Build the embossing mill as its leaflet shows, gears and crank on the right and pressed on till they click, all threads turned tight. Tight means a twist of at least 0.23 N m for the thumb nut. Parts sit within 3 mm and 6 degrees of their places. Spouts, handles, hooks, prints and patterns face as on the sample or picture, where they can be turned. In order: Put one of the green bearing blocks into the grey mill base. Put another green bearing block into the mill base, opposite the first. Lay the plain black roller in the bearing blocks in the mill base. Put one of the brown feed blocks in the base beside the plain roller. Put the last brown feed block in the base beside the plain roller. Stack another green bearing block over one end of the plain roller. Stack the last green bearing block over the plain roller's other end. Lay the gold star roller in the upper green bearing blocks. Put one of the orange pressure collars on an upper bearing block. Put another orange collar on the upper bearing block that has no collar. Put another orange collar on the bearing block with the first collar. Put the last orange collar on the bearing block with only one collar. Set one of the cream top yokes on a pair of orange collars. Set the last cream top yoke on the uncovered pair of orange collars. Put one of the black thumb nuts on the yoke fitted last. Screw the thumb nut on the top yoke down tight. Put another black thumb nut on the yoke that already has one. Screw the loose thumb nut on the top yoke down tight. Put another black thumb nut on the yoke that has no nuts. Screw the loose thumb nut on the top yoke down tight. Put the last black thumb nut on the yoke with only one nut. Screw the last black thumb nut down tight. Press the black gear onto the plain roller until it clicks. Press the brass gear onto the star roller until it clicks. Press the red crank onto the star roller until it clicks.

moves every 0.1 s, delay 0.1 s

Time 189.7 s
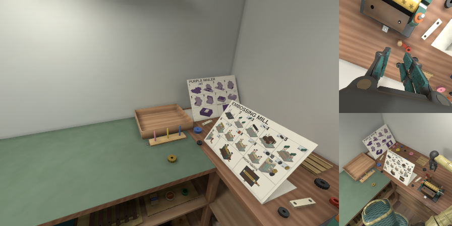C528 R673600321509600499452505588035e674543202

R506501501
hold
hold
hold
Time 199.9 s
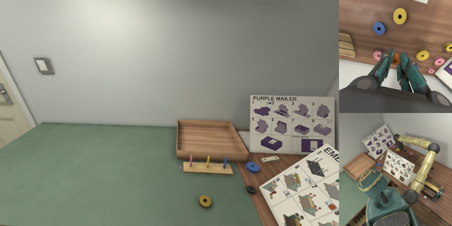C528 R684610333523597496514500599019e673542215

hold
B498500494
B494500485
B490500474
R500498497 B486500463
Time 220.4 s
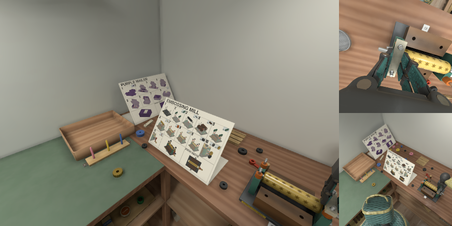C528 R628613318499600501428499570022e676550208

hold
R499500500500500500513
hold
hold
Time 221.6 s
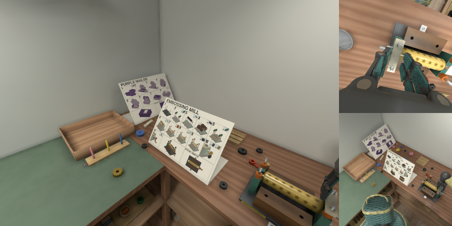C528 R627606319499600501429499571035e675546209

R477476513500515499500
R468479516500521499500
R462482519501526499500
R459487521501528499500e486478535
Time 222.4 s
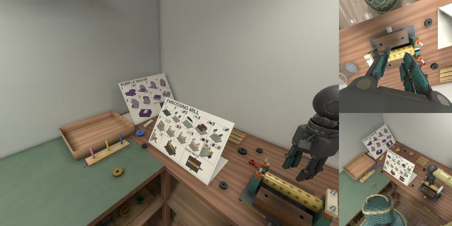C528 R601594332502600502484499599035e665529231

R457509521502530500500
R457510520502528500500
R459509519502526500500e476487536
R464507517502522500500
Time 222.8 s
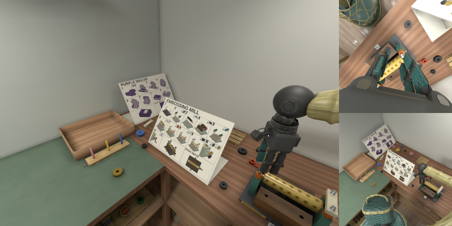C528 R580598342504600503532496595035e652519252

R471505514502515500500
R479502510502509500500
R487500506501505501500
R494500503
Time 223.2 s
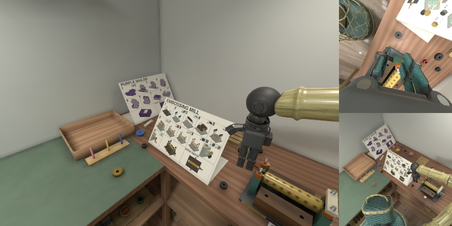C528 R570600347506600504550494586035e646515259

R498500502
R499500501
hold
hold
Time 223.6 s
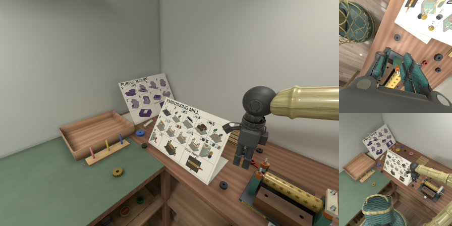C528 R568600348505600504552494585035e645515260

B500500502
B500500509
B500500520
B500500532
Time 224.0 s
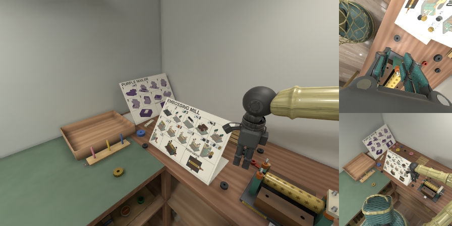C528 R568600349505600504552494585035e645515262

R498500501 B500500543
B500500554
B500500563
R499500501 B500500570
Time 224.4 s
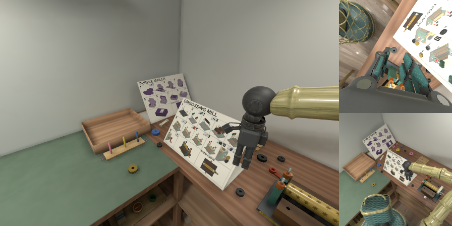C528 R568600349505600504552494586035e645515261

B500500574
R499500500500499500500 B500500577
B500500578
R499500500 B500500577
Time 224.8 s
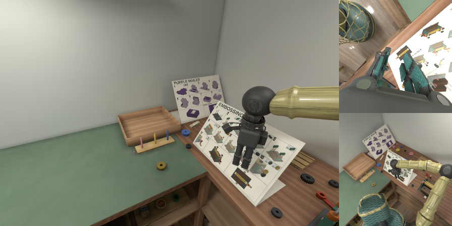C528 R568600349504600504551494586035e644516265

B500500575
B500500571
B500500564
B500500556
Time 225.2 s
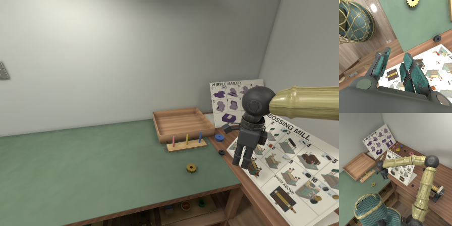C528 R568600349505600504551494586035e644515264

B500500546
R501499499 B500500536
B500500524
B500500512
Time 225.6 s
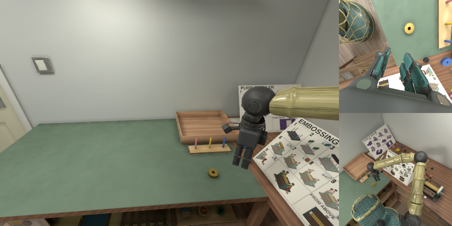C528 R568600349505600504551494586035e645515261

R501500498500501500500 B506500496
B519500477
B533499460
R504502502 B544498446
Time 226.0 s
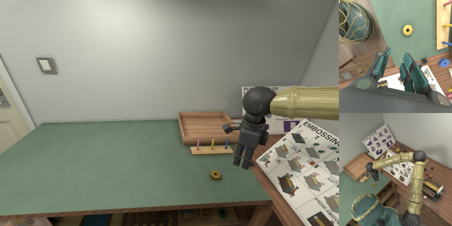C528 R568599348505600504552494585035e648515260

R503501501 B549497440
B547498444
B539498455
B526499470
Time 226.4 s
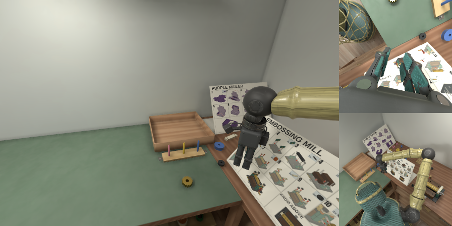C528 R568600348504600504552494585035e645515260

hold
R496498498
hold
hold
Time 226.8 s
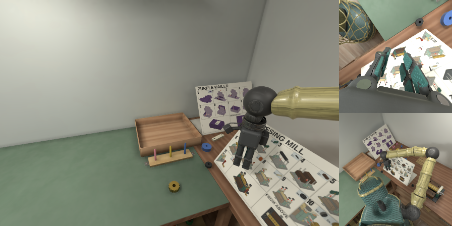C528 R568600348504600504552494586035e645516260

hold
R500500500
hold
hold
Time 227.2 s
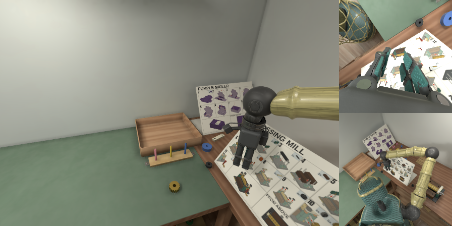C528 R568600348505600504552494586035e645515261

hold
hold
R499501504500501500500
R499502511500502500500
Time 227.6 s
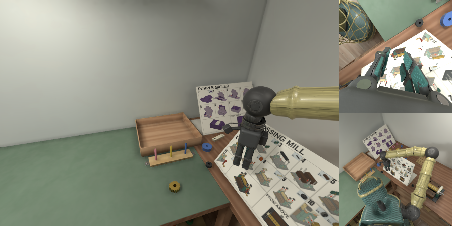C528 R568600348505600504552494586035e645515260

R498504522500507500500
R497506532501513500500
R495507542502520500500
R494507548503526500500
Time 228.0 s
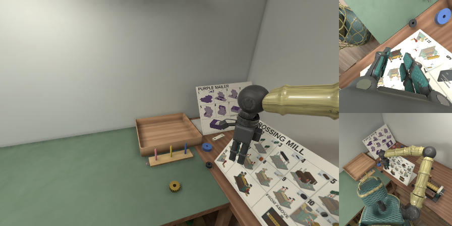C528 R567602357505600504560494580035e641516267

R493506551503530500500
R494505551503532500500
R495506550504532500500
R498508550504532500500
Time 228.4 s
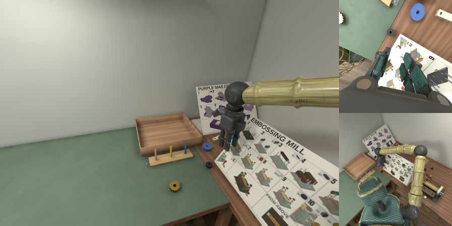C528 R565605381507600504590492542035e625516285

R501510551504532500500
R504513550505532500500
R506516549505531500500
R509518547505532500500
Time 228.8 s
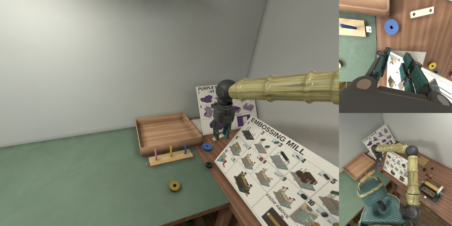C528 R565609400509599505600491502035e616519295

R513521546505532500500
R515522544506531500500
R517525542506532500500
R518526540506531500500
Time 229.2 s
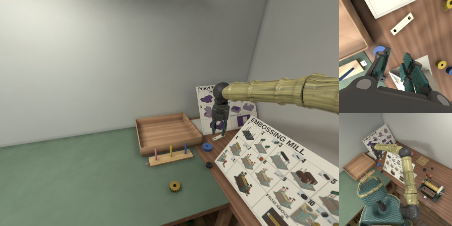C528 R571617419511599507590493456035e605528307

R518528537506528501500
R518528533505525501500
R516525526504518500500
R512521520503511499500
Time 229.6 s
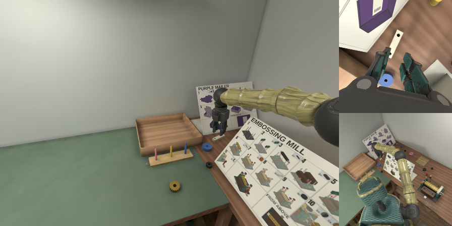C528 R578629435513599508564498423035e596543317

R508514512502506499500
R504508505
R503503502
R501501500501500500500
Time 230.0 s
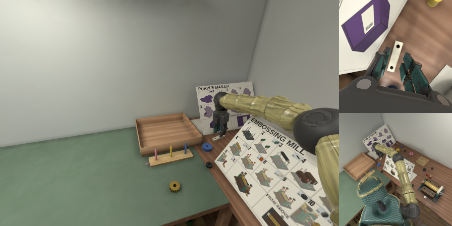C528 R582636441515599509555499416035e592551321

R500500500
hold
hold
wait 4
R498504499
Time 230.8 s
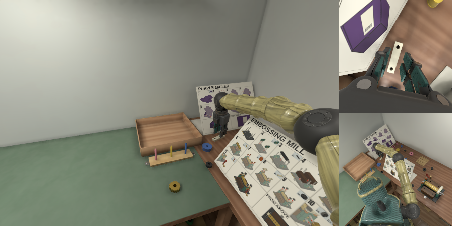C528 R582636441515598510555500416035e593551321

R497509498
R497515498
R498518498
R499515499
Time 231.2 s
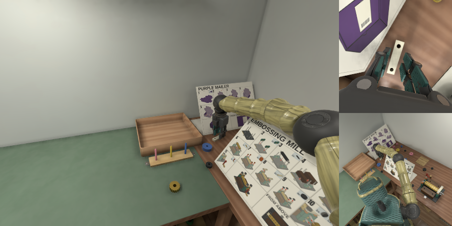C528 R581642441515598509555500416035e593553321

R500509500
R500503500
hold
R499501500500500500475
hold
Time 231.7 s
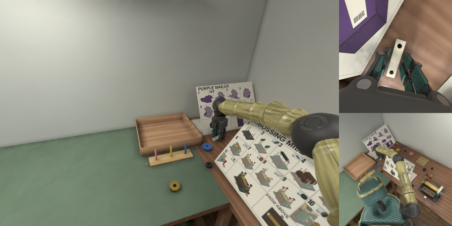C528 R581644441515598510555500416035e593554321

hold
R500501500
hold
hold
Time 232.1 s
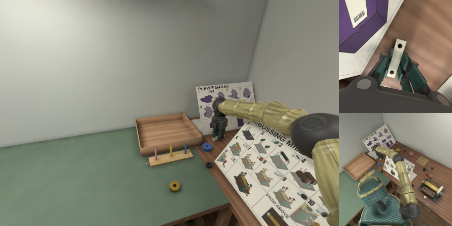C528 R581644441515598509555500416022e593554321

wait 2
R500497500
R499493499
R497483494
R495475488500499500500
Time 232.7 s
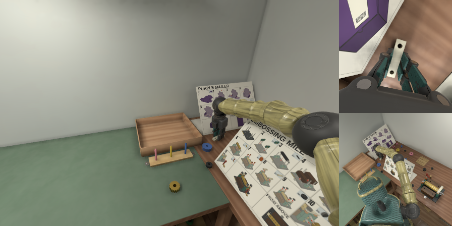C528 R580642440515598509555500416022e593553321

R492468480499495500500
R490464473498492501500e513461482
R489461467497487501500
R489461463496483501500
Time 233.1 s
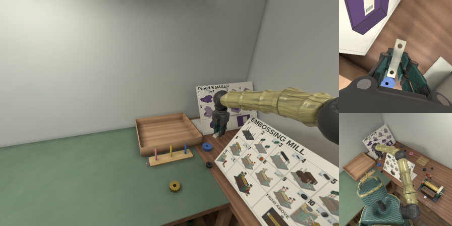C528 R577628431514599510562499421022e598540315

R489462461495480501500
R491464460495478502500
R492465459495477502500
R493466457495477502500
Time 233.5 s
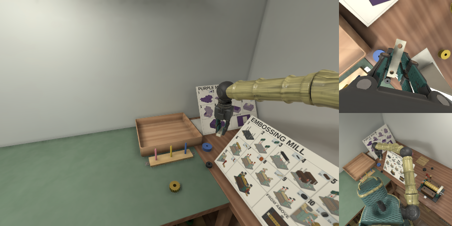C528 R573612414510599508583496444022e607524303

R495468455496477502500
R496469454496477502500
R499471453496477502500
R500473451497477502500
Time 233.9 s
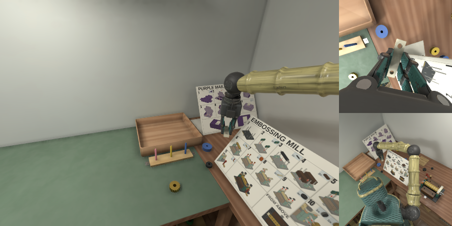C528 R571597392505600505598496479022e622513285

R502476450497477502500
R505478450497477502500
R507480450497477502500
R509482449497477502500
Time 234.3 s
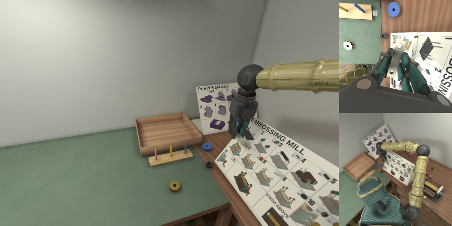C528 R572589374501600504600498509022e632510273

R511485448498477502500
R514488448498477502500
R516491448498477503500
R518493449498477503500
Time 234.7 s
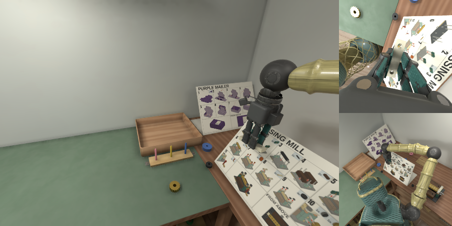C528 R577583351498600502591501542022e645510255

R521496449499476503500
R523498450499476502500
R524500451499477502500
R526502452499477503500
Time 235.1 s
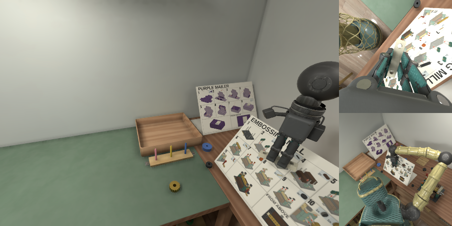C528 R586581330494600501571504570022e658517235

R528505452500477503500
R529507453500477503500
R530508455500477502500
R531509456500477502500
